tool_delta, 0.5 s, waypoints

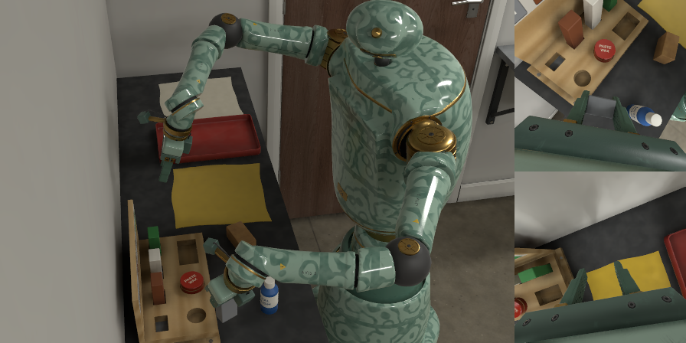R -234 1065 1335, -30 95 0, -3 -1 100, 50. L -67 1101 949, -27 88 38, 81 -1 59, 40. Base. Camera 2047, 0 63 78, 100 0 0

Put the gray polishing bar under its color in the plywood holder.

R500500500 L534447506534501438494
